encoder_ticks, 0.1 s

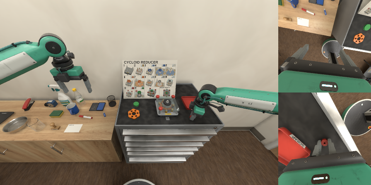R joints 107 66 -121 116 -90 72 -15, 499 -354 16, 0 1 -100, -90 45 0, 23. L joints 102 59 -80 112 104 -106 55, 510 305 237, 0 0 -100, 0 -100 0, 110. Torso joints 690. Base. Camera 140 -1 530, 76 -1 -65, -1 -100 0
3269,2795,668,3368,1022,2873,1875,23,3210,2722,1132,3317,3226,842,2672,110,690,0,0,2048

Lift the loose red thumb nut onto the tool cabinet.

3269,2795,668,3367,1023,2873,1875,33,3210,2722,1133,3318,3226,842,2672,110,690,0,0,2048
